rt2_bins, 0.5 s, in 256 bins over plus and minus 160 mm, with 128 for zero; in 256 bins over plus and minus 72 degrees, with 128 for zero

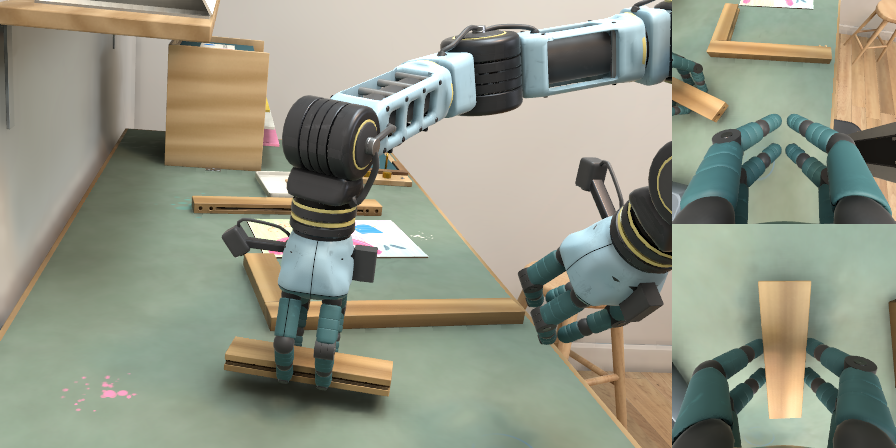R 547 9 36, 0 0 -100, -26 -97 0, 35, tips 19 -24 130, 19 27 131, -19 26 131, -19 -25 130. L 335 66 120, 11 -63 -77, -98 -18 0, 4, tips 19 10 131, 19 -10 131, -19 -10 131, -19 9 131. Base. Camera 652 670 396, -17 -94 -31, -98 14 10

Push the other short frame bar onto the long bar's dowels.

0 34 94 146 128 128 81 209 128 128 128 128 128 128 128 128 128 128 128 128 128 128 128 128 128 128 245 128 128 128 128 128 128 128 128 128 128 128 128 128 128 128
